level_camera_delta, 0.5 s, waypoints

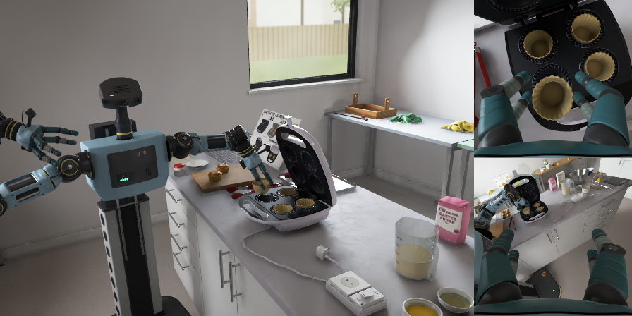R -544 295 1115, 91 41 7, -2 22 -98, 112, tips 19 -66 131, 19 66 131, -19 66 131, -19 -66 131. L 89 553 1432, 48 88 5, 10 0 -100, 64, tips 19 40 131, 19 -40 131, -19 -40 131, -19 40 132. Base. Camera 700, -1 30 95, 100 5 0

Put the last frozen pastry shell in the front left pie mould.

R499500501500500500500 L504503497500501499501t500500500i500500500m500504500r500496499 B500500500
